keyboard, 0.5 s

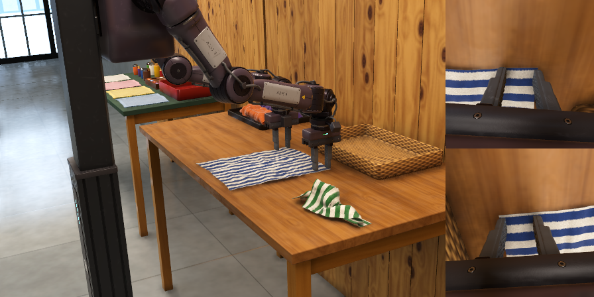R 271 573 1568, 0 100 0, -92 -1 -39, 34. L 173 573 1796, 0 100 0, 92 0 39, 34. Base. Camera 588, -2 30 95, 100 6 0

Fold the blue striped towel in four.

R> a3 f3 s1 x5 L> a3 f2 s1 x6
